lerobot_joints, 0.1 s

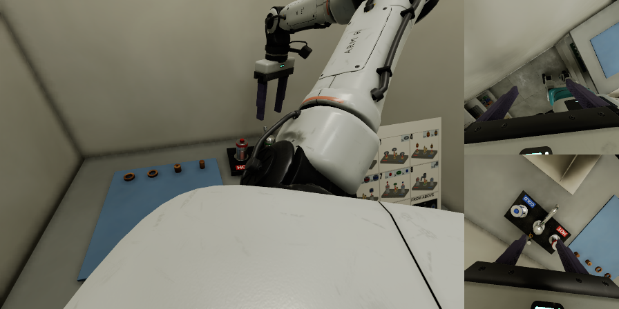R joints 36 135 -72 75 -48 78 160, 78 -735 1095, 1 0 -100, 63 78 0, 80. L joints 165 31 -119 82 -31 115 -133, 316 198 1378, 0 0 -100, 0 -100 0, 128. Torso joints 406. Base. Head -79 37. Camera 86 -86 1390, 15 -79 -60, -98 -18 0
{"right_j1.pos": 35.8, "right_j2.pos": 135.1, "right_j3.pos": -72.1, "right_j4.pos": 74.8, "right_j5.pos": -48.2, "right_j6.pos": 78.2, "right_j7.pos": 160.1, "right_grip.pos": 62, "left_j1.pos": 165.1, "left_j2.pos": 31.1, "left_j3.pos": -119.1, "left_j4.pos": 81.8, "left_j5.pos": -31.1, "left_j6.pos": 115.2, "left_j7.pos": -132.5, "left_grip.pos": 100, "t1.pos": 406.1, "forward.pos": 0.0, "left.pos": 0.0, "turn_left.pos": 0.0, "pan.pos": -79.5, "tilt.pos": 36.7}

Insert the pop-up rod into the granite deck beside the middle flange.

{"done": true}
